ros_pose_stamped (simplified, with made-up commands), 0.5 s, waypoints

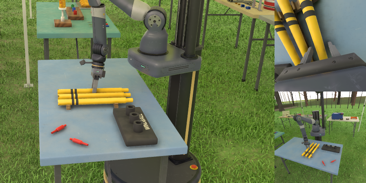R 334 -137 32, 25 17 -95, -34 -91 -25, 54. Base. Camera 1207 1600 863, -51 -77 -39, -84 53 6
pose: {position: {x: 0.3341, y: -0.1365, z: 0.0321}, orientation: {x: -0.970, y: 0.189, z: -0.106, w: 0.107}}
gripper: {position: 0.0544}
base: {forward: 0.0000, left: 0.0000, turn_left: 0.000}

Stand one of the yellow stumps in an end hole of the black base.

pose: {position: {x: 0.3363, y: -0.1356, z: 0.0271}, orientation: {x: -0.971, y: 0.184, z: -0.108, w: 0.109}}
gripper: {position: 0.0144}
